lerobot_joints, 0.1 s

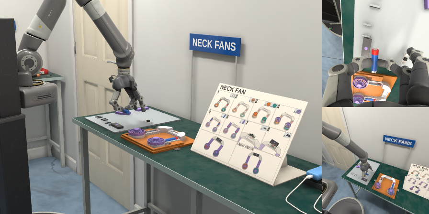R joints 26 23 -17 125 1 40 -56, 380 -284 886, -1 1 -100, 99 -11 -1, 10, tips 0 -19 158, 30 94 176, 0 14 160, -30 95 176. Torso joints 740. Camera -985 -1645 1378, 75 62 -24, 64 -77 1
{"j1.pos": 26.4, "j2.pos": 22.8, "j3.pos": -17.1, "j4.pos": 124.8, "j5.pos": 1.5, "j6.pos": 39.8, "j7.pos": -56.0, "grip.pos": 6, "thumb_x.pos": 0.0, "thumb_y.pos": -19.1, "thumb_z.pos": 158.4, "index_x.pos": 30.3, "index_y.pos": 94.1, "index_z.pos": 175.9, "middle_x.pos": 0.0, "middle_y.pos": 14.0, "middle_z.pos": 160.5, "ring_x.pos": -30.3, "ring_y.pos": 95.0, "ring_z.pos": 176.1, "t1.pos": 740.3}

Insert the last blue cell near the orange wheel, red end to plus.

{"j1.pos": 26.2, "j2.pos": 25.4, "j3.pos": -21.4, "j4.pos": 121.4, "j5.pos": 4.8, "j6.pos": 41.4, "j7.pos": -44.9, "grip.pos": 0, "thumb_x.pos": 0.0, "thumb_y.pos": -9.2, "thumb_z.pos": 152.4, "index_x.pos": 30.3, "index_y.pos": 94.3, "index_z.pos": 175.8, "middle_x.pos": 0.0, "middle_y.pos": -1.0, "middle_z.pos": 152.3, "ring_x.pos": -30.3, "ring_y.pos": 95.0, "ring_z.pos": 176.1, "t1.pos": 740.3}
